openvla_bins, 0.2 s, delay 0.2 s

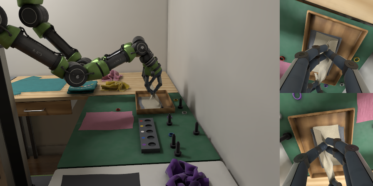R 70 -11 1265, 1 94 33, -100 2 -1, 0, tips 0 -7 146, 12 6 147, -12 4 148. L 57 -65 1399, -3 94 33, 97 -6 24, 0, tips 0 5 147, 12 -5 147, -12 -5 148. Base. Camera 509, -2 -94 -33

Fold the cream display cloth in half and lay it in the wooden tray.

122 132 128 128 126 133 0 128 128 128 128 128 128 128 128 128 122 134 130 128 125 137 0 128 128 128 128 128 128 128 128 128 128 128 128
